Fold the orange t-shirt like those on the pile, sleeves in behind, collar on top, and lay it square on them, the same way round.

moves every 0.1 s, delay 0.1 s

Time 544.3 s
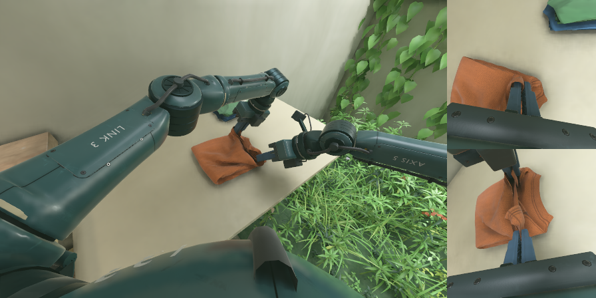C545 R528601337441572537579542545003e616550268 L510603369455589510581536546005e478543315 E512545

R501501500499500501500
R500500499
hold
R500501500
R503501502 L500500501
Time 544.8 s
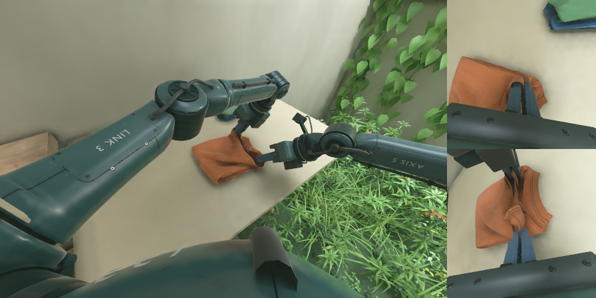C545 R528602337440571537578544544003e616551268 L510604369454588510581537546005e480544314 E512545

R505501503499500501500 L500501502501500500500
R506501504 L501502502501501499500
R505502504499500502500 L501502502501501499500
R505501504 L501501502502500499500
R504501503499500501514 L501500501502500499514
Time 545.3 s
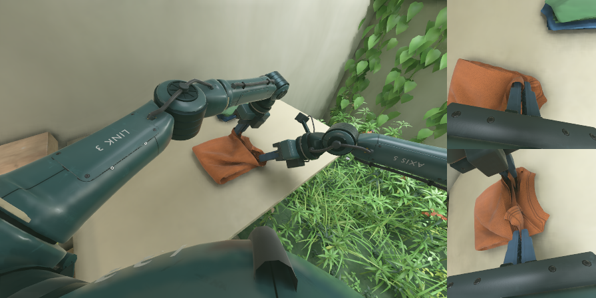C545 R530603339438570536577546544003e617552267 L510605370455589511581535546005e480544314 E512545

R503500502499500501506 L501499501501500499504
R502500501500500500509 L501500501501500498507
R502500501 L502500501501500498500
R502500502500500500507 L502499502501500498507
R505499503501500499500 L505498502502501498500
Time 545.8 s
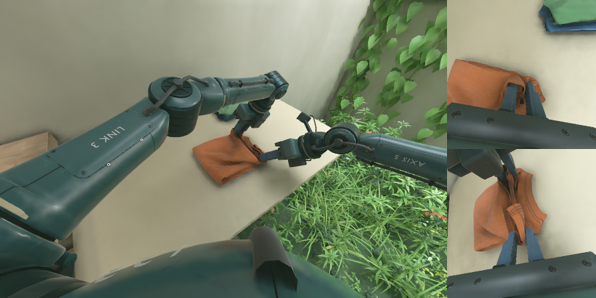C545 R532603340438570535577547543019e617553267 L511605370458590514582531547017e477543315 E512545

R507498503501500498500 L506497503504501497500
R508496504502500497500 L507496504504500497500
R509495505502500497503 L508495504504500497500
R508494504501500497500 L508494503504501497500
R506493503501500497504e501490501 L506492503504501497507
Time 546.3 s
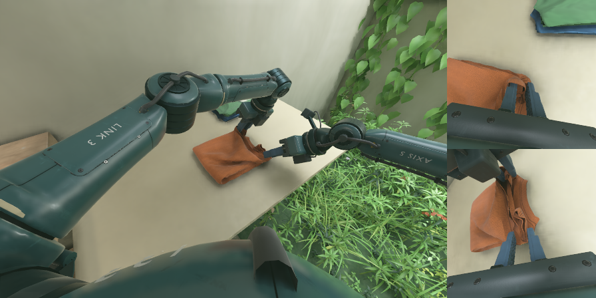C545 R536601342441571537579542545022e618552266 L515603372463591520584524548017e477541316 E512545

R503492502502500497500 L503491502503500498500
R500492500503500496505 L500491501502500499509e496491502
R498490499503500495500 L498490500501500499500e493488502
R497489499503500495504 L497488499500500499506
R495489498503499495500 L496486498500500499500
